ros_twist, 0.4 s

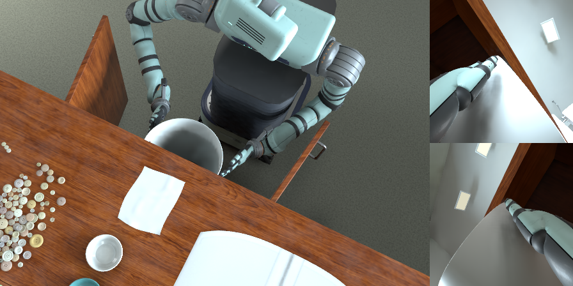R 476 -160 672, 21 88 43, 93 -32 20, 25, tips 47 87 62, 22 119 83, 4 130 84. L 483 11 680, 19 -94 26, -97 -22 -9, 25, tips 47 -87 63, 23 -120 81, 4 -129 86. Camera 981 136 2067, -34 -10 -93, -43 90 6

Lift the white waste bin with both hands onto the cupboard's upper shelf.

right_twist: {linear: {x: 0.219, y: 0.028, z: 0.000}, angular: {x: 0.03, y: -0.03, z: 0.20}}
right_gripper: {position: 0.011}
right_thumb: {thumb_x: 0.000, thumb_y: 0.000, thumb_z: 0.000}
right_index: {index_x: -0.001, index_y: 0.000, index_z: -0.006}
right_middle: {middle_x: 0.000, middle_y: 0.000, middle_z: 0.000}
left_twist: {linear: {x: 0.178, y: 0.020, z: -0.002}, angular: {x: -0.06, y: -0.05, z: 0.25}}
left_gripper: {position: 0.010}
left_thumb: {thumb_x: 0.000, thumb_y: 0.000, thumb_z: 0.000}
left_index: {index_x: 0.000, index_y: 0.000, index_z: 0.000}
left_middle: {middle_x: 0.000, middle_y: 0.000, middle_z: 0.000}
